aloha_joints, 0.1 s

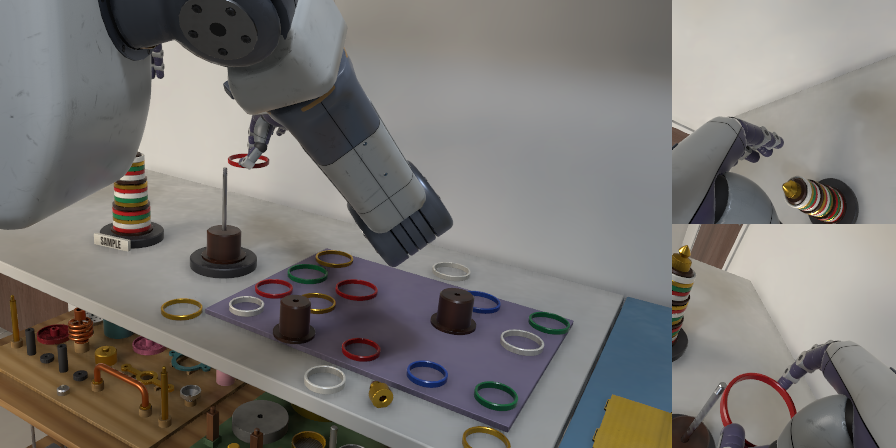R joints 39 26 -34 95 39 -59 11, 651 -100 204, 21 20 -96, 86 44 28, 82, tips 53 10 103, 21 81 126, 4 132 119, -15 127 112, -33 115 95. L joints 83 31 -72 94 53 -86 58, 640 109 338, 0 0 -100, -100 0 0, 96, tips 15 12 123, 21 -106 124, 4 -106 125, -13 -107 122, -28 -104 102. Torso joints 802. Base. Camera -427 -375 468, 94 11 -32, 14 -99 7
[1.454, 0.548, -1.259, 1.641, 0.929, -1.493, 1.016, 1.00, 0.015, 0.012, 0.123, 0.021, -0.106, 0.124, 0.004, -0.106, 0.125, -0.013, -0.107, 0.122, -0.028, -0.104, 0.102, 0.676, 0.454, -0.601, 1.663, 0.685, -1.038, 0.185, 0.86, 0.053, 0.010, 0.103, 0.021, 0.081, 0.126, 0.004, 0.132, 0.119, -0.015, 0.127, 0.112, -0.033, 0.115, 0.095, 0.802, 0.000, 0.000, 0.000]

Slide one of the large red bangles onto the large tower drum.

[1.454, 0.547, -1.259, 1.641, 0.928, -1.493, 1.017, 1.00, 0.015, 0.012, 0.123, 0.021, -0.106, 0.124, 0.004, -0.106, 0.125, -0.013, -0.107, 0.122, -0.028, -0.104, 0.102, 0.688, 0.391, -0.631, 1.665, 0.613, -1.062, 0.237, 0.70, 0.051, 0.011, 0.103, 0.021, 0.075, 0.126, 0.004, 0.132, 0.119, -0.015, 0.127, 0.113, -0.033, 0.115, 0.094, 0.802, 0.000, 0.000, 0.000]
